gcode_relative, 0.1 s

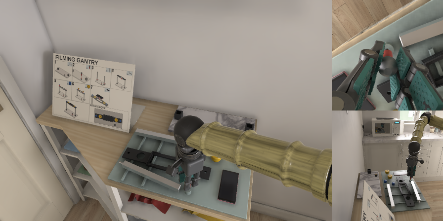R 613 -71 80, 1 1 -100, 51 86 1, 20. Camera 232 -277 765, 61 44 -66, 56 -83 -5

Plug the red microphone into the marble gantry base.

G91 G1 X14.4 Y-2.0 Z9.9 A0.0 B0.0 C-1.8 S0.0
